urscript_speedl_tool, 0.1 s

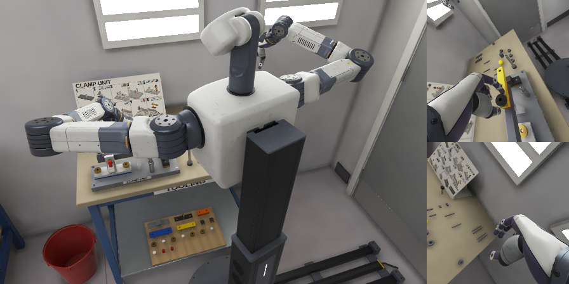R 201 630 1331, 0 100 1, -68 0 73, 36, tips 15 21 124, 24 72 125, 6 72 125, -10 40 66, -22 39 59. L -308 849 1032, 1 100 0, -84 1 -54, 11, tips 0 -29 125, 29 -66 125, 7 -44 72, -10 -41 65, -21 -40 59. Base. Camera 1015, 1 63 77, 100 -2 0

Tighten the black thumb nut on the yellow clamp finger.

speedl(in_tool([0.000, 0.000, 0.000, 0.00, 0.00, 0.00]), a=5) # right
rq_move(160) # right
set_thumb([0.000, 0.000, 0.000]) # right
set_index([0.000, 0.000, 0.000]) # right
set_middle([0.000, 0.000, 0.000]) # right
set_ring([0.000, 0.000, 0.000]) # right
set_little([0.000, 0.000, 0.000]) # right
speedl(in_tool([0.000, 0.000, 0.000, 0.00, 0.00, 0.00]), a=5) # left
rq_move(204) # left
set_thumb([0.040, -0.005, -0.002]) # left
set_index([-0.028, 0.004, 0.000]) # left
set_middle([0.000, 0.000, 0.000]) # left
set_ring([0.000, 0.000, 0.000]) # left
set_little([0.000, 0.000, 0.000]) # left
set_base([0.000, 0.000, 0.00])
